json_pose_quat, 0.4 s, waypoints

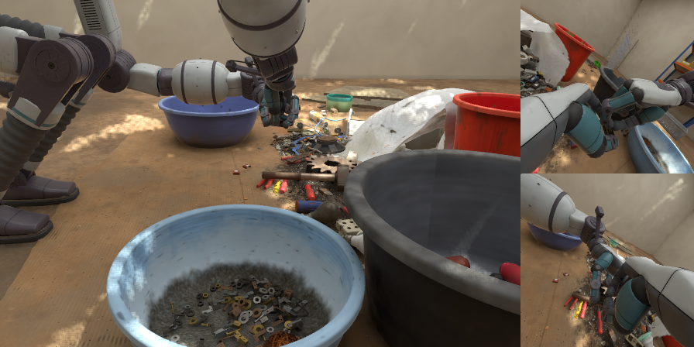R 703 6 254, 6 21 -98, 41 88 22, 0, tips 24 49 133, 28 70 136, 9 56 79. L 702 13 250, -28 -88 -39, -95 30 0, 18, tips 25 -30 153, 23 -82 154, 9 -56 78. Camera 548 -975 512, 10 92 -38, 99 -10 2
{"right": {"position": [0.703, 0.006, 0.254], "rotation": [0.006, 0.214, 0.971, 0.111], "gripper": 0.000, "thumb": [0.024, 0.049, 0.133], "index": [0.028, 0.070, 0.136], "middle": [0.009, 0.056, 0.079]}, "left": {"position": [0.702, 0.013, 0.250], "rotation": [0.446, 0.495, -0.672, 0.324], "gripper": 0.018, "thumb": [0.025, -0.030, 0.153], "index": [0.023, -0.082, 0.154], "middle": [0.009, -0.056, 0.078]}}

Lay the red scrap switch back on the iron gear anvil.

{"right": {"position": [0.702, 0.004, 0.268], "rotation": [0.006, 0.214, 0.970, 0.112], "thumb": [0.028, 0.069, 0.120], "index": [0.031, 0.050, 0.123], "middle": [0.009, 0.055, 0.079]}, "left": {"position": [0.702, 0.013, 0.248], "rotation": [0.445, 0.496, -0.672, 0.324], "gripper": 0.003, "thumb": [0.027, -0.067, 0.140], "index": [0.029, -0.048, 0.141]}}
